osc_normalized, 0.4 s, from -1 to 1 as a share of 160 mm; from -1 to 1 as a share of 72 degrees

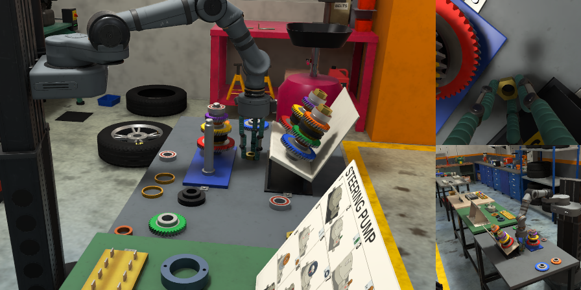R 607 -53 -23, 0 0 -100, 46 89 0, 35. Base. Camera 216 -1430 583, 18 91 -38, 98 -19 2

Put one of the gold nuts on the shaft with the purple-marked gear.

[-0.045, 0.012, 0.220, 0.000, 0.000, 0.146, 0.60, 0.000, 0.000, 0.000]
